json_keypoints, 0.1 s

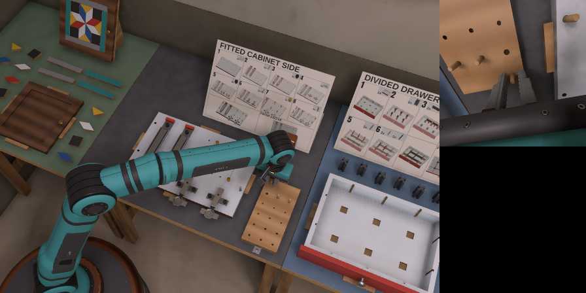R 473 -694 37, 0 0 -100, 20 98 0, 19. Camera -249 -678 1425, 51 11 -85, 21 -98 -1
{"arm": {"points": [473.0, -694.2, 156.7, 468.7, -713.0, 36.6, 476.7, -674.5, 36.7]}}

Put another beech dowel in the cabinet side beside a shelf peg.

{"arm": {"points": [472.6, -693.7, 156.2, 468.6, -712.9, 36.2, 476.7, -674.4, 36.3]}}
